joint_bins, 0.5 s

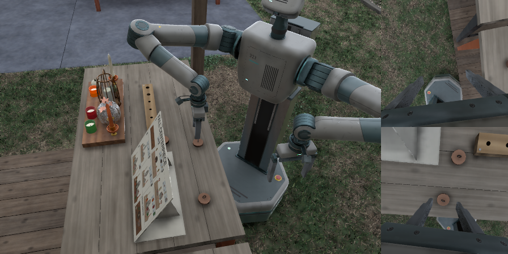R joints 107 33 -114 133 -91 69 -38, 454 -104 93, 0 -1 -100, -70 -71 0, 70. L joints 123 61 -123 133 -83 80 -65, 464 350 145, 0 2 -100, 74 -67 -2, 128. Torso joints 685. Base. Camera 1237 485 1065, -56 -45 -70, -63 77 2

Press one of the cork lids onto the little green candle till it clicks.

125 124 123 127 121 124 133 140 129 128 129 128 129 129 127 254 126 128 128 128
